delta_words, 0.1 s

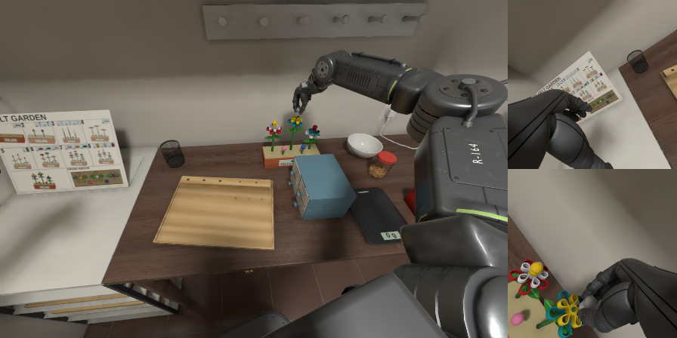R 171 341 638, 0 100 0, -34 0 94, 10, tips 13 28 104, 20 50 105, 5 51 105, -8 35 50, -17 32 45. L -458 239 179, 0 100 0, 36 0 -93, 81, tips 13 10 103, 18 -89 104, 3 -90 105, -11 -90 102, -24 -88 86. Base. Head -21 46. Camera 593, 0 72 70, 100 0 0

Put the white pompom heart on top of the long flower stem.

R left 2 down 7 near 1 close 10t500507498i500497499m500497499r500500500l500500500 L right 0 tipaway 0 B500500500
